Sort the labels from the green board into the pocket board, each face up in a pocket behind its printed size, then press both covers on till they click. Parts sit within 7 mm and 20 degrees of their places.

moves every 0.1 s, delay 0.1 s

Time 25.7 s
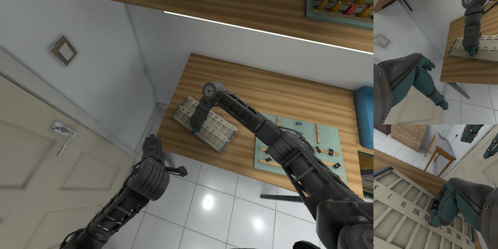C566 R510684326500600500438499421019t517522607i517569608m506545562r490543556e578622281 L469643283500600501526501403096t515512623i521394624m504394625r487393622e414641209 E485566

hold
hold
hold
R501499500t500502498i500497499
Rt500500501i500499500
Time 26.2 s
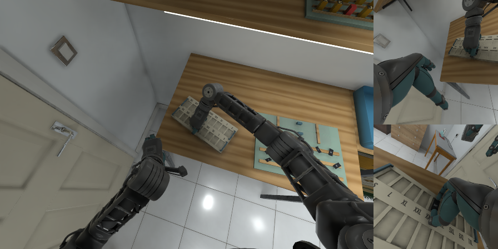C566 R510685326500600500438500421019t517522607i517569608m506545562r490543556e577622281 L469643283500600501526501403096t515512623i521394624m504394625r487393622e414641209 E485566

R500498500t500498500i500502500
R500496500t499495500i500504500
R500493500t499494500i499509500m500499503r500499502
R501489500500501500500t499496500m500499506r500498506
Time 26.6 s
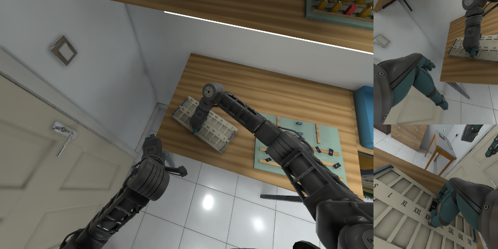C566 R510684326500600500438500421022t517520607i517570608m506545562r490543556e578622281 L469643283500600501526501403096t515512623i521394624m504394625r487393622e414641209 E485566

R504484498500507500500t500498499i499504499r500498508
R509481495500514500500t500500499m500500506r500498506
R516483492499522500500m500500506r500499504
R520486490499529500500m500499505
